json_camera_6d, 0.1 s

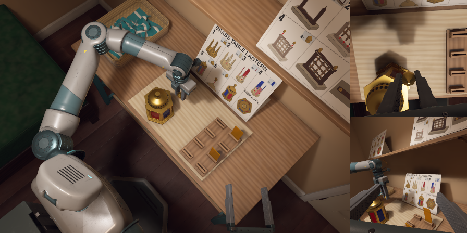R 239 244 945, 0 -90 43, 93 16 33, 128. L 25 -98 1294, 1 36 93, 73 63 -25, 28. Base. Camera 2166, 0 -37 -93
{"right": {"position": [0.239, 0.244, 0.945], "rotation": [0.366, -0.401, -0.839, 0.930, 0.156, 0.331], "gripper": 0.128}, "left": {"position": [0.025, -0.098, 1.294], "rotation": [0.680, -0.686, 0.259, 0.733, 0.633, -0.250], "gripper": 0.028}, "base": [0.000, 0.000, 0.000]}

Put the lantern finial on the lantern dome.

{"right": {"position": [0.239, 0.244, 0.945], "rotation": [0.366, -0.402, -0.839, 0.931, 0.157, 0.330], "gripper": 0.128}, "left": {"position": [-0.029, -0.111, 1.261], "rotation": [0.565, -0.767, 0.305, 0.825, 0.526, -0.206], "gripper": 0.022}, "base": [0.000, 0.000, 0.000]}
